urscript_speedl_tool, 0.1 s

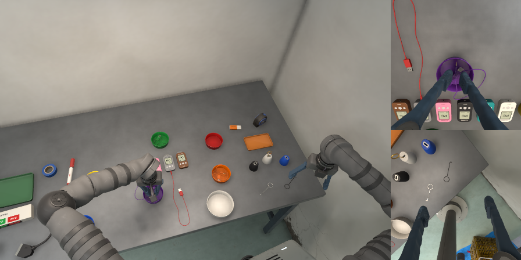R 502 1034 470, 0 100 0, 94 0 -33, 124. L -142 1175 465, 0 100 0, -99 0 -11, 16. Camera 1227, 3 83 56, 100 -4 0

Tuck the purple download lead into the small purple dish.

speedl(in_tool([0.000, 0.000, 0.000, 0.00, 0.00, 0.00]), a=5) # right
rq_move(0) # right
speedl(in_tool([0.001, -0.002, -0.054, 0.27, 0.27, -0.52]), a=5) # left
rq_move(140) # left
